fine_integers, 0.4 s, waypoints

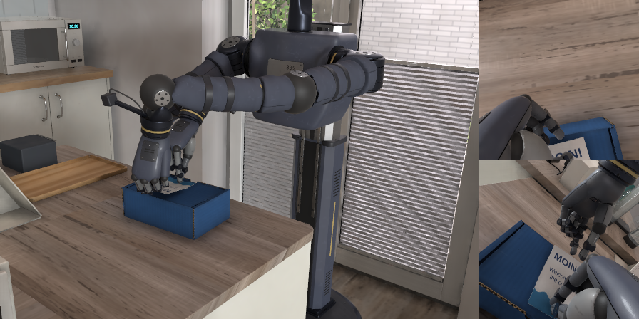R 552 17 955, 5 1 -100, 99 14 5, 0, tips 12 44 124, 17 51 125, 6 45 63, -10 43 56, -22 42 51. L 657 29 974, -52 -43 -74, -68 -32 66, 9, tips 15 -30 124, 15 -65 126, 7 -43 74, -10 -40 66, -22 -39 60. Base. Camera 1328 833 1379, -73 -60 -32, -64 77 2
55215,1672,95495,20435,23497,639,0,1163,4352,12369,1696,5084,12539,616,4496,6261,-1007,4287,5578,-2214,4227,5136,65675,2885,97432,20880,-12361,-3141,943,1514,-2972,12382,1496,-6489,12581,653,-4341,7366,-977,-4042,6559,-2154,-3901,5970,0,0,0

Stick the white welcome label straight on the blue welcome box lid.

55219,1522,94552,20483,23519,396,0,1702,5969,11711,2020,3383,11809,615,4485,6293,-998,4270,5573,-2170,4143,5169,65240,2783,98032,21509,-13092,-2001,999,1520,-2989,12381,1470,-6530,12567,646,-4349,7385,-982,-4048,6542,-2118,-3915,5905,9,5,-1
